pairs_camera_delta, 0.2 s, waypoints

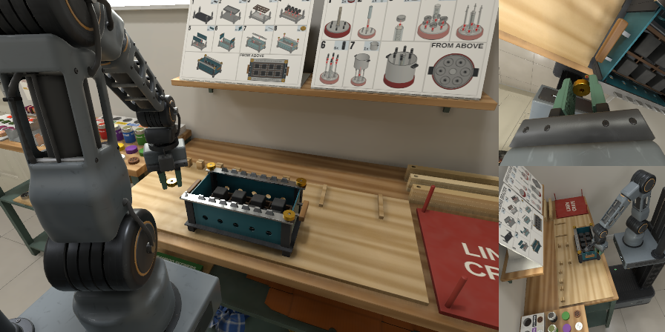R -202 38 708, 3 85 52, 96 -16 22, 26. Base. Camera 560, -3 -85 -52

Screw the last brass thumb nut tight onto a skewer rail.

position x=+36 y=+1 z=-22 rotation rx=-0.6 ry=-7.2 rz=-4.7 grip=-10 | base forward=+0 left=+0 turn_left=+0.0
